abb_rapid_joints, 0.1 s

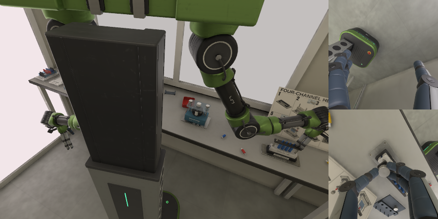R joints 74 27 73 19 -65 151, 276 -802 971, 0 0 -100, -67 74 0, 15, tips 0 -17 145, 12 15 146, -12 16 146. L joints 80 -1 77 33 -66 122, 195 548 765, -4 -24 -97, 87 47 -15, 126, tips 0 75 145, 12 -74 147, -12 -74 147. Torso joints 744. Base. Camera -453 -177 1663, 77 13 -63, 19 -98 4
T_ROB_R: MoveAbsJ [74.4,27.2,73.3,18.7,-64.9,150.9], vmax, fine, tool0;
T_ROB_R: g_MoveTo 15.2;
T_ROB_R: Set_thumb [0.0,-16.9,145.0];
T_ROB_R: Set_index [11.5,15.3,146.4];
T_ROB_R: Set_middle [-11.5,15.5,146.3];
T_ROB_L: MoveAbsJ [80.0,-1.1,77.1,33.2,-66.0,122.4], vmax, fine, tool0;
T_ROB_L: g_MoveTo 126.1;
T_ROB_L: Set_thumb [0.0,75.2,145.4];
T_ROB_L: Set_index [11.5,-74.1,146.5];
T_ROB_L: Set_middle [-11.5,-74.1,146.5];
Set_torso [744.3];
Set_base [0.0,0.0,0.0];

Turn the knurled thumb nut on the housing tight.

T_ROB_R: MoveAbsJ [75.2,28.0,72.2,23.5,-67.6,142.1], vmax, fine, tool0;
T_ROB_R: g_MoveTo 1.6;
T_ROB_R: Set_thumb [0.0,-15.4,144.5];
T_ROB_R: Set_index [11.5,14.3,145.9];
T_ROB_R: Set_middle [-11.5,14.6,145.8];
